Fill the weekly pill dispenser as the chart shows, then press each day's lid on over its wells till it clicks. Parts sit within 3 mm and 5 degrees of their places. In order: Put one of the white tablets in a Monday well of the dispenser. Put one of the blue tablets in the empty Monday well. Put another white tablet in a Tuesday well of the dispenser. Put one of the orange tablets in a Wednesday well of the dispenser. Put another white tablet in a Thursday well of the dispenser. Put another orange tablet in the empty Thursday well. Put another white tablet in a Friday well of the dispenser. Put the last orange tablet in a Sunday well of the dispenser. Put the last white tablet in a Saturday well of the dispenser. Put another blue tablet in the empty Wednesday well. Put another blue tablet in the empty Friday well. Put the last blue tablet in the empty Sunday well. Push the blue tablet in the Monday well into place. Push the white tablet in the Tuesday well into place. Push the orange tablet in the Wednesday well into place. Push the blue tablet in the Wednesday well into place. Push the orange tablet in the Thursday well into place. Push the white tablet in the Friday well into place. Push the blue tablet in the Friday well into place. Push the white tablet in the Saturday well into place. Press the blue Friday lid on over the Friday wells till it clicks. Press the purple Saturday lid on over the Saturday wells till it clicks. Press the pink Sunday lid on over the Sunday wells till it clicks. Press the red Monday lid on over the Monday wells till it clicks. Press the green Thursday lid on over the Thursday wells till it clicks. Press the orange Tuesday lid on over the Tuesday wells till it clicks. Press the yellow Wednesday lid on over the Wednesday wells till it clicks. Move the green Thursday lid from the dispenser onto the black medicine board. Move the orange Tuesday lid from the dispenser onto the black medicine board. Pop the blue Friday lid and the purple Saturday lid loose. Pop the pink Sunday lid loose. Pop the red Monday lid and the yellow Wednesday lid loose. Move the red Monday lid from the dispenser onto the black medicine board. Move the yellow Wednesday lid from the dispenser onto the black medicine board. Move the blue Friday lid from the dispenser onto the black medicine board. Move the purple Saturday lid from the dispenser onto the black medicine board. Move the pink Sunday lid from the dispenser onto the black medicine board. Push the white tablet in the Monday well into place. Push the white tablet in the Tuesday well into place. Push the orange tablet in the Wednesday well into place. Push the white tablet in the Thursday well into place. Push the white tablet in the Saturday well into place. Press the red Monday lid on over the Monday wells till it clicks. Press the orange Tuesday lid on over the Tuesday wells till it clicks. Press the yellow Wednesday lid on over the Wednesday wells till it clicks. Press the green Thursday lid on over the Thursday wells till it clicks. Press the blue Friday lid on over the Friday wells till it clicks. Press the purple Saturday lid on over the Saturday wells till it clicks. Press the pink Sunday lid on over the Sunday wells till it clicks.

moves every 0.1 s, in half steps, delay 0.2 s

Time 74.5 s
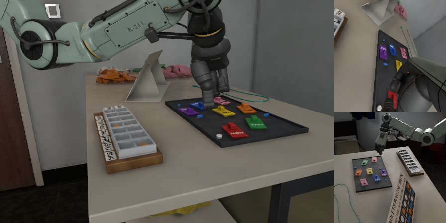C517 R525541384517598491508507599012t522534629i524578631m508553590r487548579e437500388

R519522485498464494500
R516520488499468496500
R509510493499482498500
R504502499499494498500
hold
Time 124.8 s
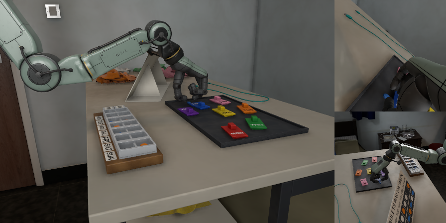C517 R518556458500600500590500543010t523536628i524577630m508552590r487549580e412521422

hold
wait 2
Rt500502500i500498500
Rt499504500i500495500
hold
Rt500503500i501495500
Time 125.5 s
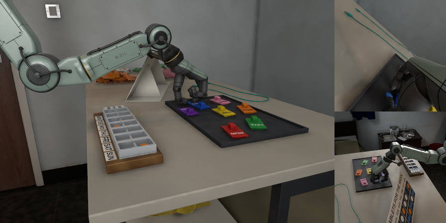C517 R518556458500600500591500542007t522538629i524575630m508552590r487549580e412521422

Ri500495500
Ri500495500
Rt500503500i500495500
Rt500504500i501495500
Rt500504500i501495500
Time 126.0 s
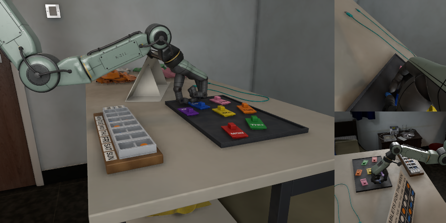C517 R518556458500600500591500542000t522541629i524568631m508552590r487549580e412521422

Rt500501500i500499500
Rt500502498i500498498m500500499r500500499
Rt501504497i501496497m500500496r500500497
R500498500t501505497i501495497r500500496
R500486500m500500496
